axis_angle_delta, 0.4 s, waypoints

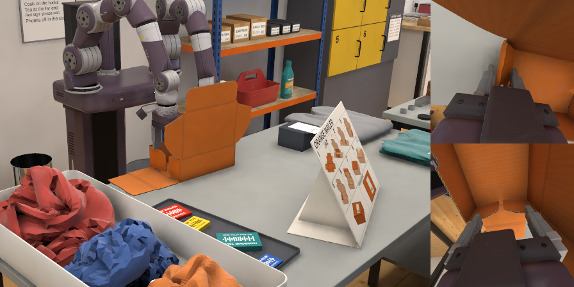R 426 -130 90, 0 0 -100, 100 -5 0, 94. L 465 89 42, 33 -3 -94, -7 -100 0, 37. Base. Camera 1691 -1249 731, -64 68 -34, 72 69 3

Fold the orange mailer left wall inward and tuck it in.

right position: 0.1 0.1 0.0; rotation: 0.28 0.95 0.10 0.3
left position: 0.1 0.3 -0.7; rotation: 0.05 -1.00 -0.02 2.6; gripper: 3.4
base: 0.0 0.0 0.0
